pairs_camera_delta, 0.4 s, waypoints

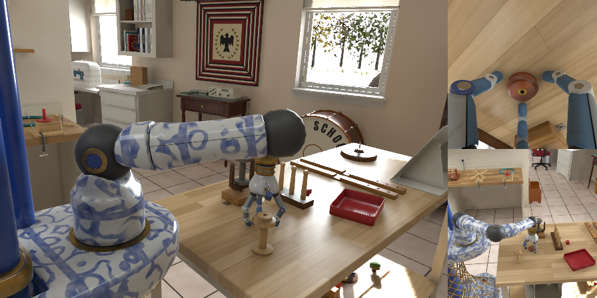R 116 213 1058, -3 96 29, -89 -16 43, 76, tips 0 -46 147, 40 23 146, -39 23 146. Base. Camera 518, 4 -96 -29

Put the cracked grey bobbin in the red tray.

position x=-15 y=-156 z=+14 rotation rx=+14.6 ry=+18.2 rz=-1.0 grip=+5 thumb thumb_x=+0 thumb_y=-3 thumb_z=+0 index index_x=+2 index_y=+1 index_z=+0 middle middle_x=-3 middle_y=+1 middle_z=+0 | base forward=+0 left=+0 turn_left=+0.0
